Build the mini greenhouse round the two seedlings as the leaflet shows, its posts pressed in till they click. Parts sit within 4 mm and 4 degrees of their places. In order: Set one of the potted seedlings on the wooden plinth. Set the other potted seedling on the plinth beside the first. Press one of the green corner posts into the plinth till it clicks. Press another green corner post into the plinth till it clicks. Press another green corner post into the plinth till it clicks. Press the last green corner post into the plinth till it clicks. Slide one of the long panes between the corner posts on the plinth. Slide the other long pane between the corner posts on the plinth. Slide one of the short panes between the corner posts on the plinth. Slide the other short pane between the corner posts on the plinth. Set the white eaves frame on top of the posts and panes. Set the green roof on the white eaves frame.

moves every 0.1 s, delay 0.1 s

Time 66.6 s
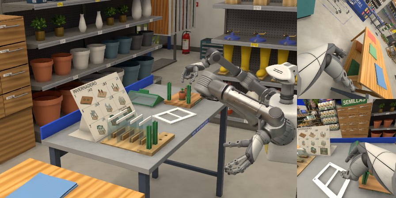C519 R559667822462575446418499557021t514525634i516577636m507548577r489543571e666680861 L578677594410536525508457590104t509510633i525388635m506387635r489387631e567623656

R482495448m500500502
R482497448
R482498448499499500500m500500502
R482498448
R482499448
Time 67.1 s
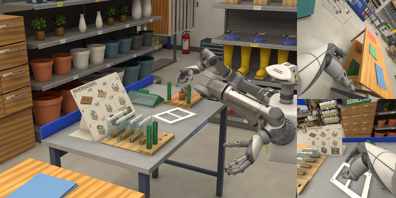C519 R547665791463575445417500556021t514525634i516577636m507547580r489543571e638676852 L578677594410536525508457590104t509510633i525388635m506387635r489387631e567623656

R483500448
R482500448e458496472
R482501449e459499470
R482502448
R483502448499500501500
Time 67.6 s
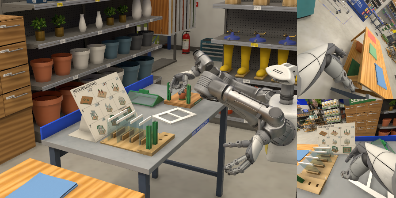C519 R538666766463575445417500556021t514525634i516577636m507547581r489543571e620673840 L578677593410536525508457590104t509510633i525388635m506387635r489387631e567623656

R483502449
R482502450
R482503449
R482505449499499500500
R483505449e475500458
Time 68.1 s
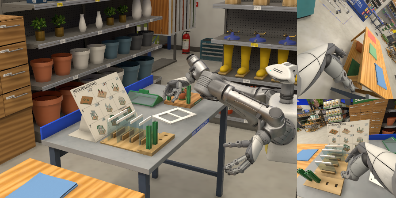C519 R526668734463575444417500556021t514525634i516577636m507547581r489543571e599669816 L578677593410536525508457590104t509510633i525388635m506387635r489387631e567622655

R483506451e477500456
R483508452e480502457
R484510456
R487511464
R490510475
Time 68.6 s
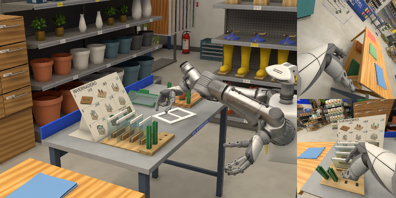C519 R517672710464575444416501555021t514525634i516577636m507547581r489543571e590668798 L578677593410536525508457590104t509510633i525388635m506387635r489387631e567623656

R494507486
R497504494
R500501498
hold
R501499501
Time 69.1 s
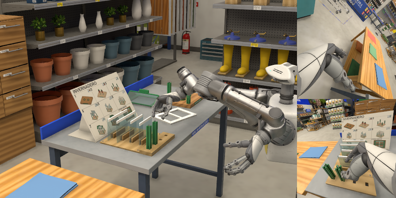C519 R513676702464574444416501555021t514525634i516577636m507547581r489543571e588669790 L578677593410536525508457590104t509510633i525388635m506387635r489387631e567623656

hold
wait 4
R502499503
hold
hold
hold
